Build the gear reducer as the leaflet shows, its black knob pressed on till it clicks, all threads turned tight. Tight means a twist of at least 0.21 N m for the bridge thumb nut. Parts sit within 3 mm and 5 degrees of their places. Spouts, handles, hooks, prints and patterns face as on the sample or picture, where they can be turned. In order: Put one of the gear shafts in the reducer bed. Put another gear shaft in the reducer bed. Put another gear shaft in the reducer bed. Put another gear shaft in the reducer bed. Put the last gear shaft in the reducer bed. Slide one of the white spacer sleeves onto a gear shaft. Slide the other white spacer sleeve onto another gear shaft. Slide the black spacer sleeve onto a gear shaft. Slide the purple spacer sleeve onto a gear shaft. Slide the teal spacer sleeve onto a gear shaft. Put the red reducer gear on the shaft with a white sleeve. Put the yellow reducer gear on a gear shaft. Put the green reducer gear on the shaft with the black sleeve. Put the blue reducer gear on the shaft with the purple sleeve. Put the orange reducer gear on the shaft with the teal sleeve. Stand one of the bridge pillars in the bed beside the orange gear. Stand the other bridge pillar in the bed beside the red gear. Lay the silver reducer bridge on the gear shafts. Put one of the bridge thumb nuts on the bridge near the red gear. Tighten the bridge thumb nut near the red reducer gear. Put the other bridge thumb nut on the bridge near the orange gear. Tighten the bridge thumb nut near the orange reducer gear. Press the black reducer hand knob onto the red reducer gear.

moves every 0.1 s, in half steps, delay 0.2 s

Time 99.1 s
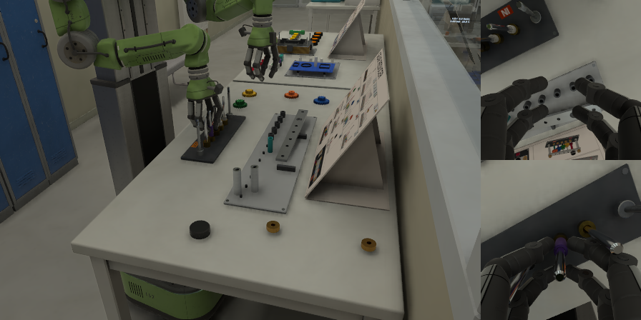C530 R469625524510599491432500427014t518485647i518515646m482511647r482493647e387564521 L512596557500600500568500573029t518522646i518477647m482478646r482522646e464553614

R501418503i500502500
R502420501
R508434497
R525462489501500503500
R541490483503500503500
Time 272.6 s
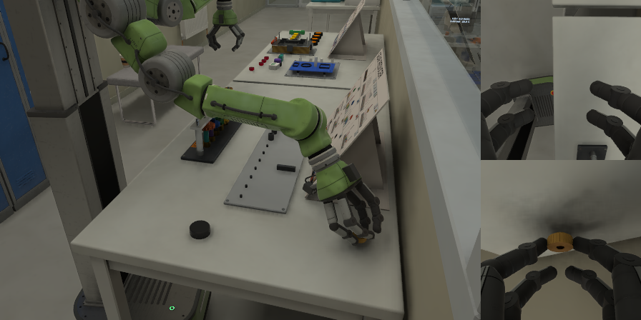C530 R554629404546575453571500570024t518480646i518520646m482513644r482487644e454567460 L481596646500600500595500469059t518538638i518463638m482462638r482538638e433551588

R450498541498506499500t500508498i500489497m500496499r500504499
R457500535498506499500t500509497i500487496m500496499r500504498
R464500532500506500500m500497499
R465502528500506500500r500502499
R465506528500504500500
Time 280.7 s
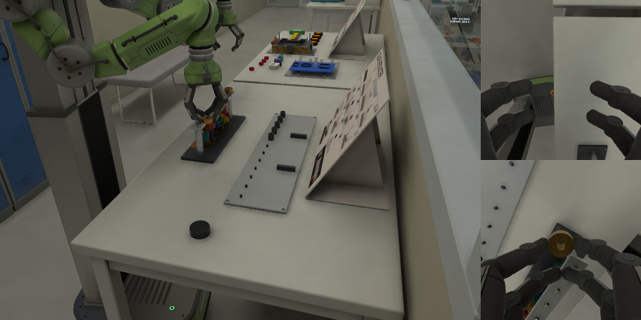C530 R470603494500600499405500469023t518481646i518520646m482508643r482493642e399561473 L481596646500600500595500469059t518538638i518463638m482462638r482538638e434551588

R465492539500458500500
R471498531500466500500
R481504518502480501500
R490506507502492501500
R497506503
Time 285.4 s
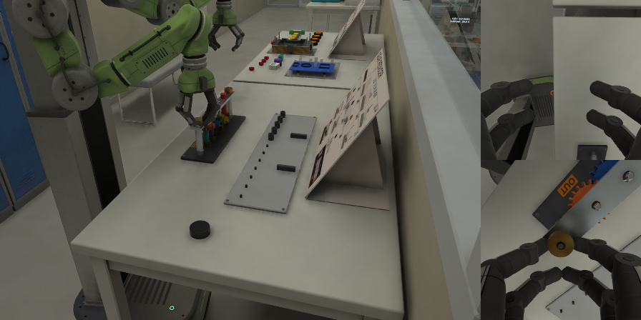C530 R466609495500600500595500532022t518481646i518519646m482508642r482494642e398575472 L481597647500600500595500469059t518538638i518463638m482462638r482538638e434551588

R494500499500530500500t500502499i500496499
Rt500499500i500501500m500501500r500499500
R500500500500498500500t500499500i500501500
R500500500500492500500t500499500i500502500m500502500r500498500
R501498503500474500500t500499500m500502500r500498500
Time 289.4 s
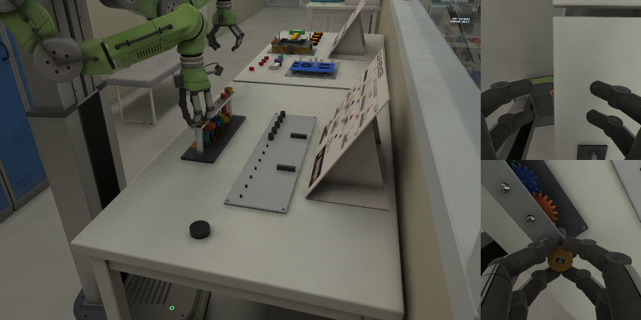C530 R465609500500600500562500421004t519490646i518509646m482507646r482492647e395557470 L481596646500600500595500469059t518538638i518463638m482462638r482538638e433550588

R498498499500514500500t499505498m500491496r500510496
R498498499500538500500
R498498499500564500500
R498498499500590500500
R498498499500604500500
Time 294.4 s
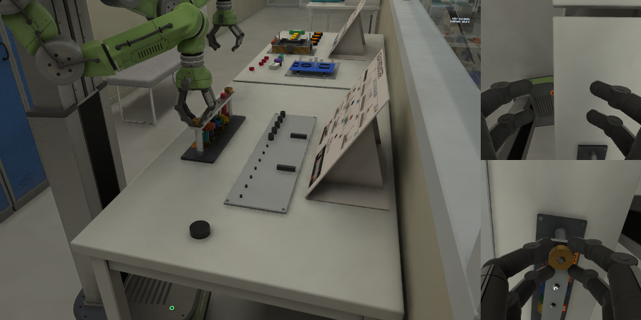C530 R465609500500600500400500503015t518484646i518515646m482516647r482485647e395558470 L481597646500600500595500469059t518538638i518463638m482462638r482538638e433550588

R498498499500392500500e500504500
R499500497502392501500
R499500497500392500500
R498502499500392500500
R498504499500390500500
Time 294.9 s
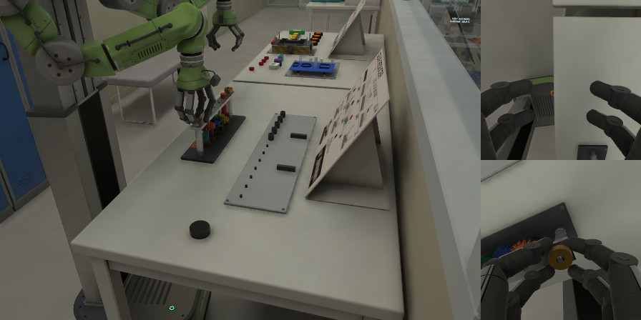C530 R465609500500600500446500416015t518484646i518515646m482516647r482485647e395558470 L481597646500600500595500469059t518538638i518463638m482462638r482538638e434551588

R498504499500390500500
R498502499501402498500t500505500i500495500m500494500r500505500
R498500499503422499500
R499500497500450500500i500495500m500494500r500505500
R499500497500478500500t500505500i500495500m500494500r500505500
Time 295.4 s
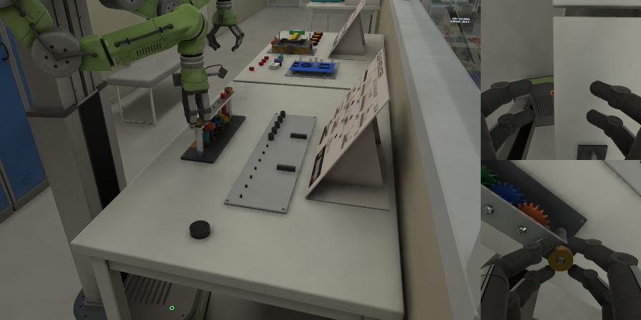C530 R465610500500600500549500413010t518487646i518513647m482513647r482486647e394553470 L481597646500600500595500469059t518538638i518463638m482462638r482538638e434551588

R498500499t500499500i500495500m500494500r500505500
Rt500499500i500495500m500497500r500505500
Rt500503499i500497499m500496498r500503499
Rt500507497i500493496m500491495r500507496
R498500499500506500500t500509497i500489495m500488494r500511495
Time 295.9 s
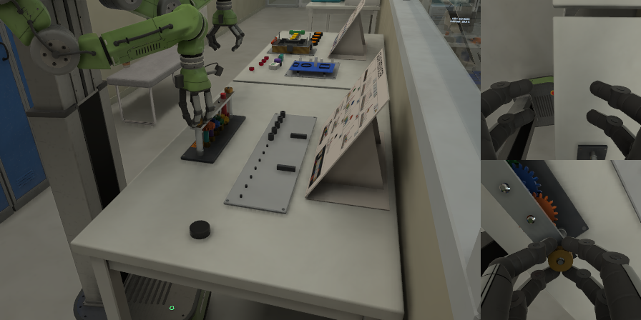C530 R465610500500600500562500421004t518488647i518508647m482508648r482492647e394553470 L481596646500600500595500469059t518538638i518463638m482462638r482538638e434551588

R498498499500526500500i500490495r500510495
R498498499500550500500
R498498499500578500500t500507497i500491495m500489495r500510495
R498498499500600500500t500506498i500492496r500509496
R498498499500608500500i500491496
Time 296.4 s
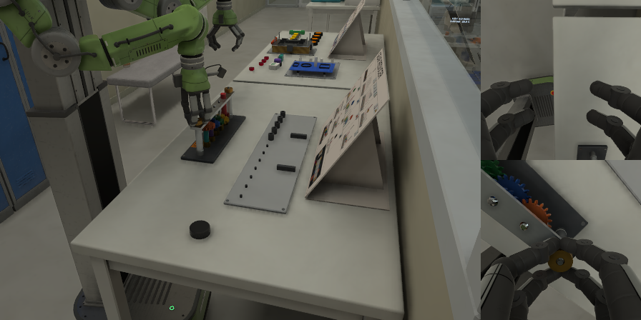C530 R465610500500600500538500408000t519493646i518506646m482506646r482494646e394554470 L481597646500600500595500469059t518538638i518463638m482462638r482538638e434551588

R498498499500608500500t499506498i500490496m500487495r500511495
R498498499500608500500t499507497i500489495m500485493r500513494
R500498500500610500500i500488495m500485493r500514494
R500498500498610499500t499507497m500487494r500513494
R500496500498608499500
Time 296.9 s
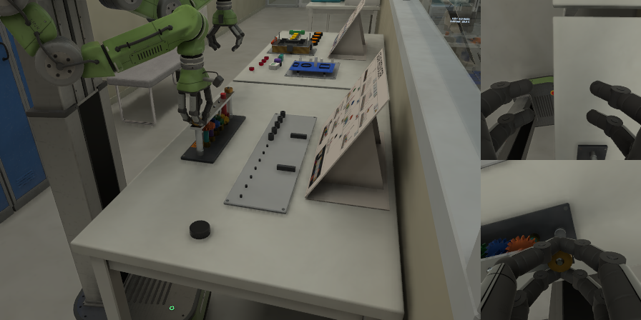C530 R465610500500600500433500426000t519496645i518503645m482503645r482496645e395560470 L481596646500600500595500469059t518538638i518463638m482462638r482538638e434551588

R501498498500608500500i500488494m500487494
R501498498500610500500
R499498497500610500500
R499498497500608500500
R499498497500608500500t499508496m500487493r500513494
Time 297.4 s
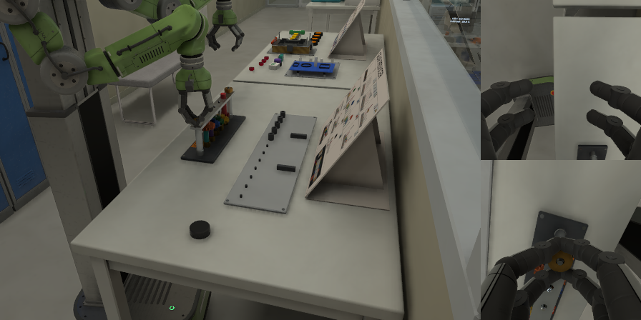C530 R465610500500600500400500510000t519496645i518503645m482503646r482496645e396564470 L481597647500600500595500469059t518538638i518463638m482462638r482538638e434551588

R499498497500610500500
R499498497500610500500
R499496497500610500500
R499496497500608500500e502506501
R499498497500608500500e500498500
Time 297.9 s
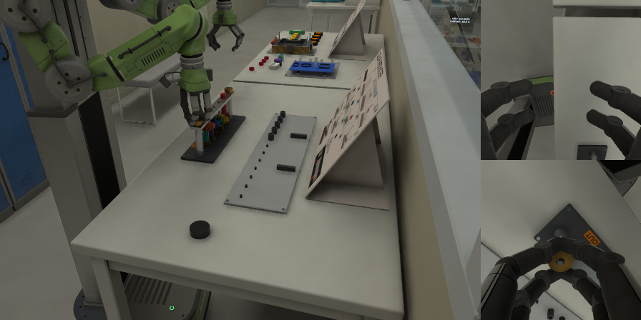C530 R465610500500600500458500591000t519496645i518503645m482503646r482497646e397569471 L481597647500600500595500469059t518538638i518463638m482462638r482538638e434551588

R497498497500610500500e500496500
R497496497500610500500e500498500
R497498497500608500500e500500500
R497498497500608500500e500500500
R497496497500610500500e500498500
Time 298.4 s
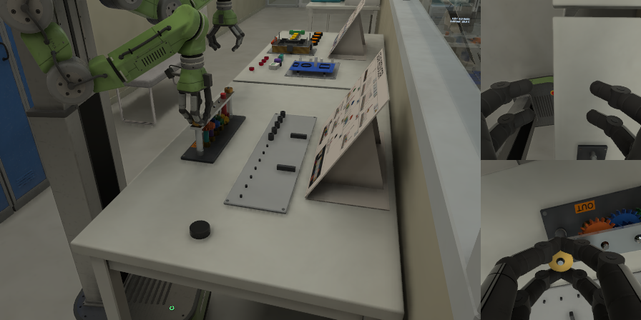C530 R465610500500600500556500583000t519497645i518503645m482503646r482497646e397570471 L481597647500600500595500469059t518538638i518463638m482462638r482538638e434551588

R497496497500606500500
R496496498501588498500e500504500
R496498498501566498500
R496498498502534501500t499503498i500494496m500493496r500507496
R496498498500504500500t499494500i500504499m500504499r500496499
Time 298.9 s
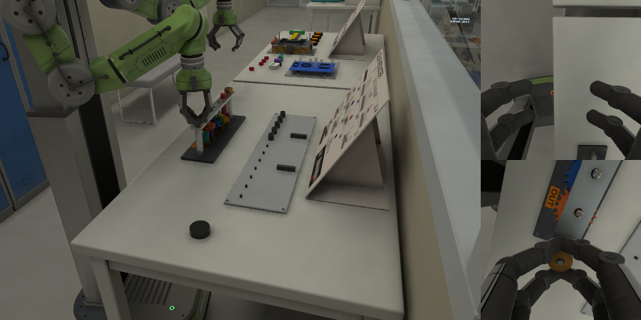C530 R465610500500600500600500500000t519497645i518503645m482503646r482497646e398571471 L481597646500600500595500469059t518538638i518463638m482462638r482538638e434551588

R496494498500474500500t499489501i500511501m500512501r500489501
R496492498500448500500t499488501i500512501m500513501r500488501
R498492499500422500500t499490502i500511502m500513502r500488502
R498498499500400500500t500496501m500507501r500494501
R499500497500392500500t500500501i500501500m500501500r500499500
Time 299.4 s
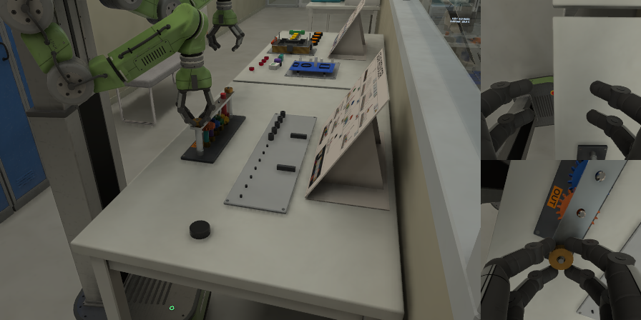C530 R465609500500600500595500532015t518484646i518515646m482515646r482485646e398570471 L481597646500600500595500469059t518538638i518463638m482462638r482538638e434551588

R499500497500392500500t500502500
R498500499500392500500
R498500499500392500500i500499500
R498500499500392500500m500499500
R498500499500392500500
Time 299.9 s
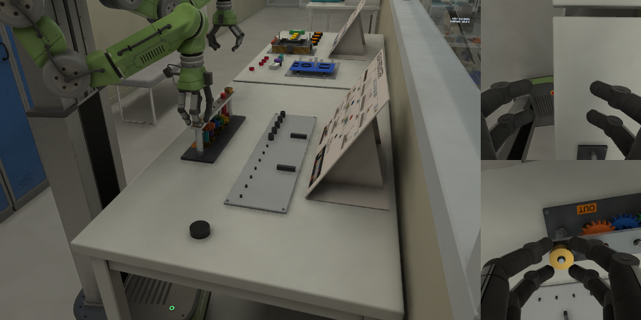C530 R465609500500600500522500598016t518485647i518516646m482516647r482484647e396565471 L481597646500600500595500469059t518538638i518463638m482462638r482538638e434551588

R498498499500392500500
R498498499500390500500
R499500497501390498500
R498500499500392500500
R498500499500392500500e498492499
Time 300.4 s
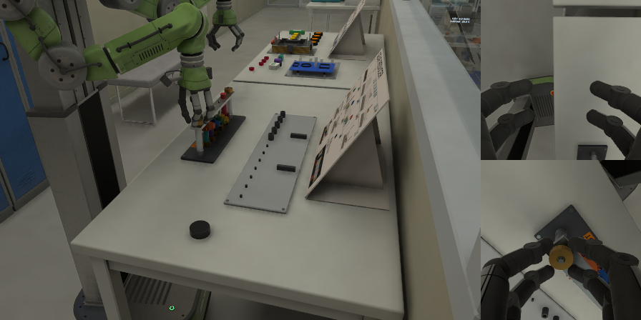C530 R465609500500600500434500575015t518485647i518516647m482516647r482484647e396562470 L481597646500600500595500469059t518538638i518463638m482462638r482538638e434551588

R498498499500392500500
R499498497500392500500e500500500
R499500497500392500500
R500500500501392498500
R498500499500390500500
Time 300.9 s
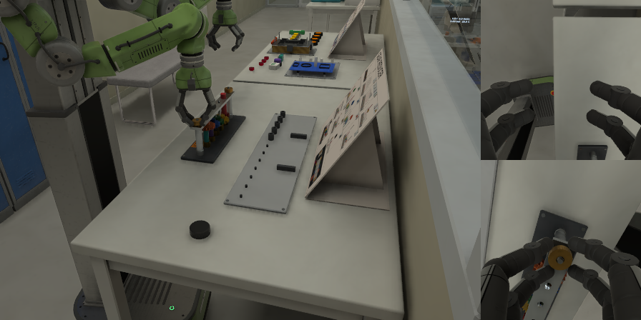C530 R465609500500600500402500483015t518485647i518516647m482516647r482484647e395559470 L481597646500600500595500469059t518538638i518463638m482462638r482538638e434551588

R498500499500392500500
R498500499500392500500
R499500497500392500500
R499502497500392500500
R498504499502392501500
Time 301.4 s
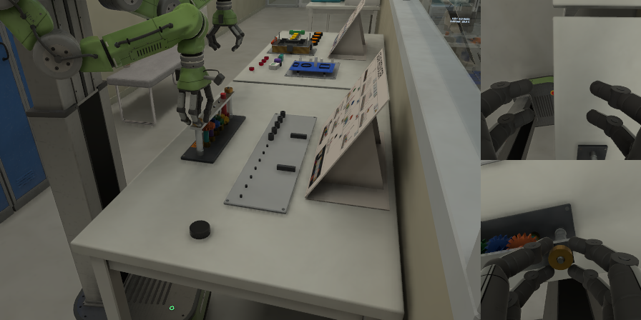C530 R465609500500600499465499407015t518485647i518516647m482516647r482484647e395555470 L481596646500600500595500469059t518538638i518463638m482462638r482538638e434551588

R498502499503394499500t500503500i500497500m500497500r500503500
R498500499501412498500t500506500i500495500m500495500r500505500
R498500499500434500500m500495500r500505500
R498500499500464500500t500506500i500495500m500495500r500505500
Rt500500499i500495500m500495500r500505500
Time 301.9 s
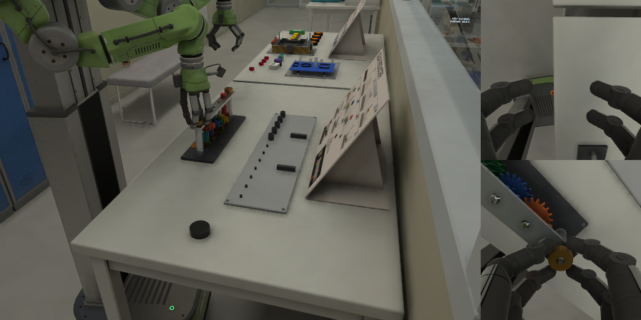C530 R465610500500600500558500418007t518489647i518512647m482512647r482488647e394551470 L481596646500600500595500469059t518538638i518463638m482462638r482538638e434551588

Rt500499500i500495500m500495500r500505500
Ri500494500m500499500r500505500
R499500497500500500500t500503499i500497498m500497498r500503498
R498500499t500508497i500492496m500491496r500508496
R498500499500514500500t500512495i500488493m500486493r500513493
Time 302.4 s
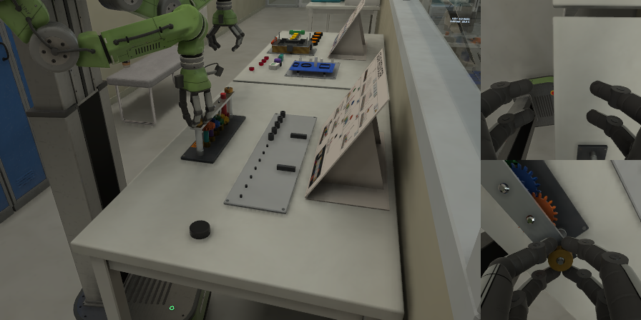C530 R465610500500600500561500421003t518489647i518508648m482509647r482492647e394551470 L481596646500600500595500469059t518538638i518463638m482462638r482538638e434551588

R498500499500538500500t500508497i500490496m500490496r500510496
R498498499500566500500i500491496r500509496
R498498499500590500500m500491496
R498498499500604500500t499505498i500491496m500489496r500510496
R498498499501608498500t499506498i500490496m500488495r500511495
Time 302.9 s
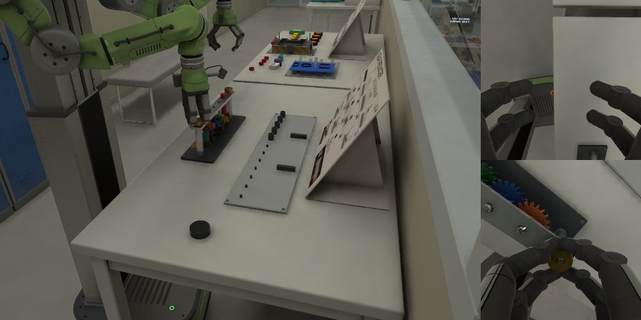C530 R465610500500600500529500404000t519495645i518505645m482506646r482494646e394553470 L481597646500600500595500469059t518538638i518463638m482462638r482538638e434551588

R498498499501610498500t499507497i500489495m500486494r500513494
R498498499500610500500t499508496i500488494m500486493r500514493
R500498500500608500500m500485493
R500498500500608500500
R498498499500608500500
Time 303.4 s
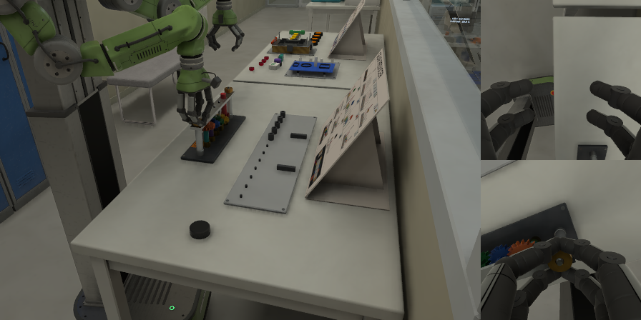C530 R465610500500600500426500433000t519496645i518503645m482504645r482496645e395559470 L481596646500600500595500469059t518538638i518463638m482462638r482538638e434551588

R499498497500610500500
R501496498500610500500
R501496498500610500500
R499498497500608500500
R499496497500608500500
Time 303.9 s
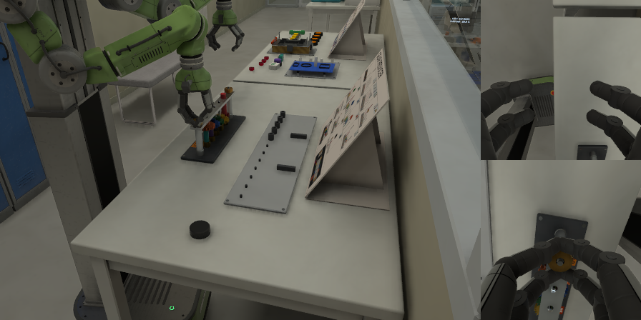C530 R465610500500600500405500530000t519496645i518503645m482503645r482496645e396565470 L481597647500600500595500469059t518538638i518463638m482462638r482538638e434551588

R499496497500610500500
R499498497500610500500
R499496497500608500500
R499496497500608500500e505508502
R499496497500608500500e502500501
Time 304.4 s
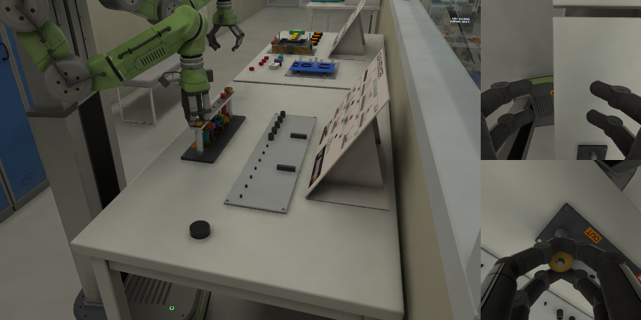C530 R465610500500600500477500597000t519496645i518503645m482503645r482496645e397570471 L481597647500600500595500469059t518538638i518463638m482462638r482538638e434551588

R497496497502608501500
R497496497502610501500e500500500
R497496497500610500500e498494499
R497496497500608500500
R497496497500608500500
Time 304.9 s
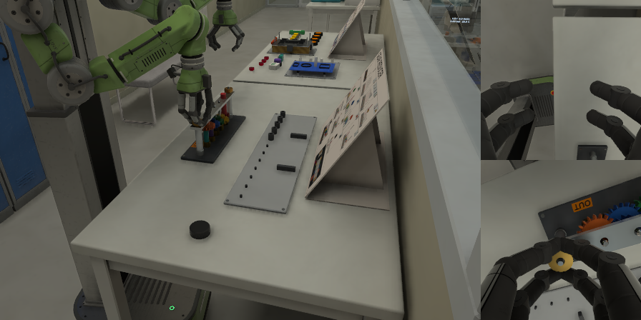C530 R465610500500600500565500576000t519496645i518503645m482503645r482497645e397571471 L481597647500600500595500469059t518538638i518463638m482462638r482538638e434551588

R497496497500598500500
R496496498500580500500
R496496498500550500500t499505498i500492496m500491495r500509495
Rt499495500i500503499m500502499r500498499
R496494498500490500500t499485501i500515501m500514501r500485501
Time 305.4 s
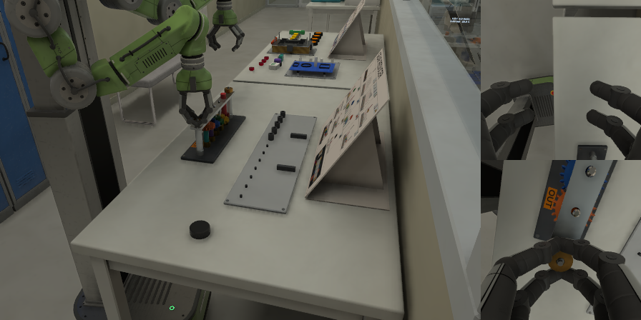C530 R465610500500600500600500500000t519496645i518503645m482503645r482497645e398573471 L481597647500600500595500469059t518538638i518463638m482462638r482538638e434551588

R496488498500462500500t499483502i500519502m500518502r500481502
R499486497501436498500t500484501i500520502m500519501r500480502
R496496498500414500500t500493500m500511500r500488501
R498500499500400500500t500498500i500504500m500503500r500496500
R499500497500396500500t500501500r500501500
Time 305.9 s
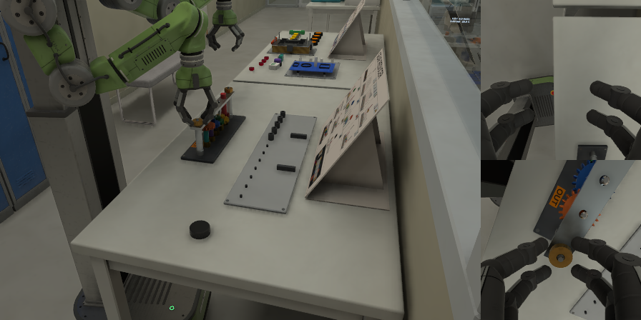C530 R465608500500600500595500531028t518477647i518522646m482522647r482478647e398572471 L481597646500600500595500469059t518538638i518463638m482462638r482538638e434551588

R499500497500396500500i500498500
R498500499500396500500
R498500499500396500500
R498500499501396498500
R500500500501394498500
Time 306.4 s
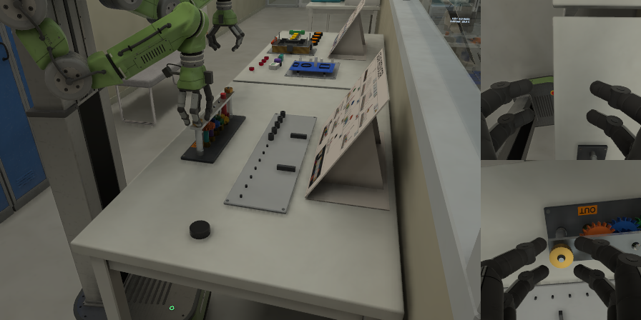C530 R465608500500600500517500599029t518477646i518523646m482523647r482477647e397567471 L481597646500600500595500469059t518538638i518463638m482462638r482538638e434551588

R502498501500394500500
R505498504500396500500
R505500509500396500500
R501500512501396498500
R496500514501396498500
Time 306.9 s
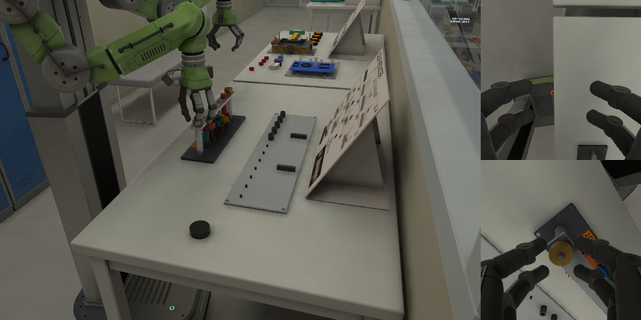C530 R466608501500600500433500574029t518477646i518523646m482523647r482478647e397563471 L481597646500600500595500469059t518538638i518463638m482462638r482538638e434551588

R492500512500406500500
R491502509500426500500
R493504506501452498500
R496506500500480500500
R498504499500496500500
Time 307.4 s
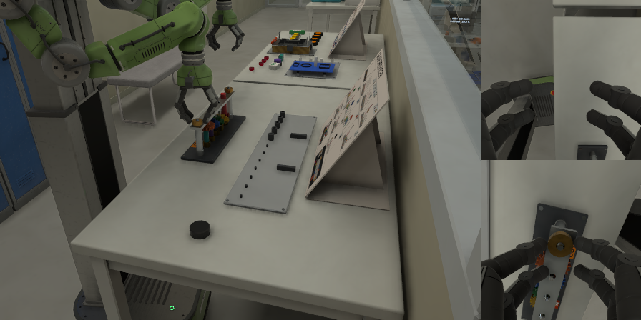C530 R465609504500600500400500497029t518477646i518523646m482523647r482478647e397560470 L481597646500600500595500469059t518538638i518463638m482462638r482538638e434551588

hold
R498500499
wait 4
R499500497
hold
hold
R498500499
hold
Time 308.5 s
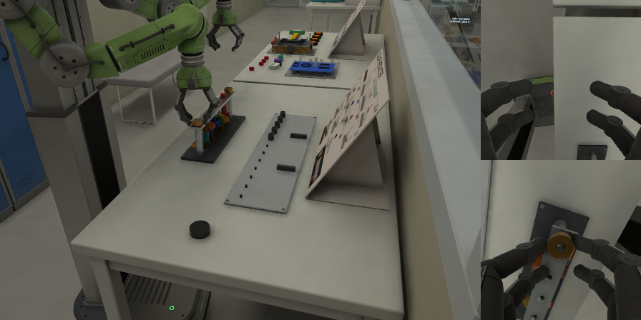C530 R465610504500600500400500496029t518477646i518523646m482523647r482478647e397560470 L481597646500600500595500469059t518538638i518463638m482462638r482538638e434551588

Rt500502500i500498500m500497500r500503500
Rt500508500i500495500m500495500r500505500
R500500500500502500500t500504500m500495500r500505500
R500500500500504500500t500499500i500499500m500495500r500505500
R498500499500506500500i500500499m500495500r500505500
R500500500500518500500t500504499i500496499m500498499r500502499
R504500500500536500500t500509498i500490497m500493497r500507497
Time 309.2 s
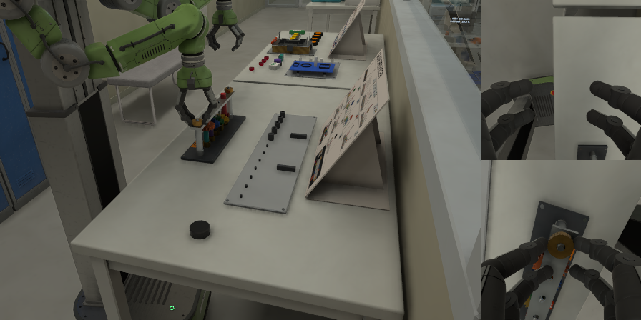C530 R465610504500600500400500498026t518479647i518521647m482517647r482483647e397560470 L481596646500600500595500469059t518538638i518463638m482462638r482538638e434551588

R508500497500554500500t500512496i500485495m500489495r500511495
R509500495500566500500t500512496i500484495m500488495r500512495
R506498496501560498500t500508498i500489497m500497499r500503499
R504498495500546500500t501506498i500491497m500502501r500498501
R502500496500526500500t501508497i500490496m500501500r500499500
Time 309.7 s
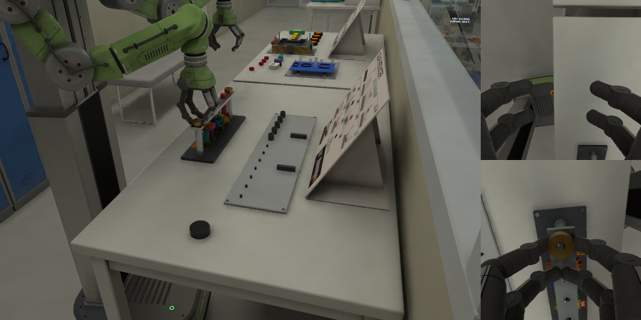C530 R467610504500600500411500545022t518481647i518519646m482507643r482494643e399563471 L481597646500600500595500469059t518538638i518463638m482462638r482538638e434551588

Rt501509497i500488496m500498499r500502499
Rt500510496i500486495m500496498r500504498
Rt500512496i500485495m500495498r500505498
Rt500516494i500479492m500490496r500510496
R500498500500504500500t500529485i500460478m500473483r500527483
R500498500500510500500t500542472i500446457m500459464r500541464
R503498499500522500500t500543469i500445453m500458460r500542460
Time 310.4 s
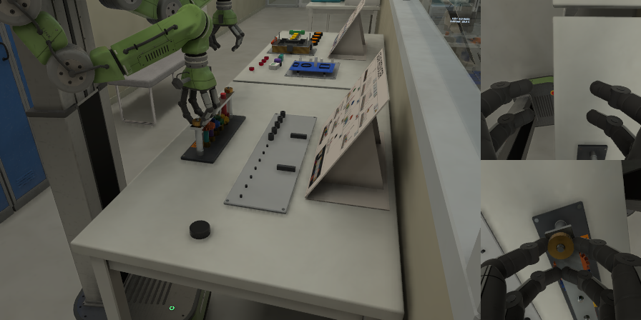C530 R467610503500600500416500555022t518481647i518519646m482506642r482494642e399563471 L481596646500600500595500469059t518538638i518463638m482462638r482538638e434551588

R504498500500534500500t500544469i500445452m500457460r500543460
R507498499501550498500t501543469r500542460
R508498497501562498500
R509498495500568500500
R509496495500568500500
